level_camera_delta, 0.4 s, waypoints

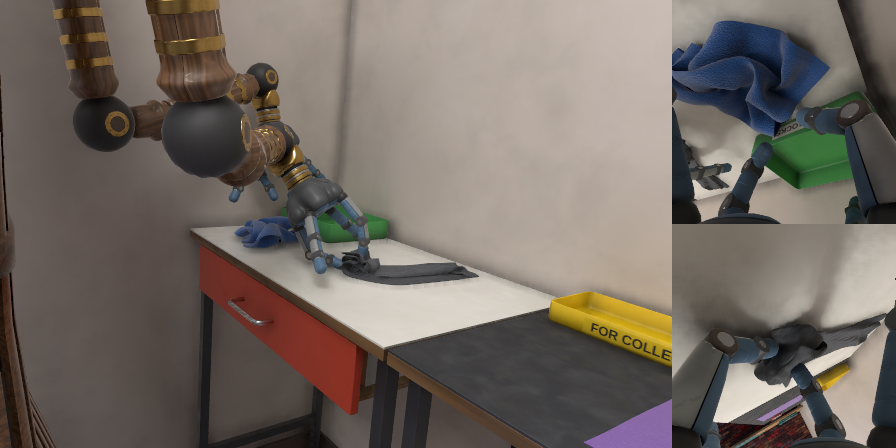R 49 269 1020, 61 77 -20, 73 -64 -24, 29, tips 0 -23 176, 145 0 158, 0 26 179, -146 0 158. L -121 190 1303, 24 97 -4, -70 20 68, 47, tips 0 33 179, 146 0 158, 0 -33 179, -145 0 159. Base. Camera 1096, 2 19 98, 100 -8 0

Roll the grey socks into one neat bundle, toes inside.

R509506497500500500491t500503503i500500499m500492500r500500500 L500500500500500500499i500500500m500500500r499500499 B500500500
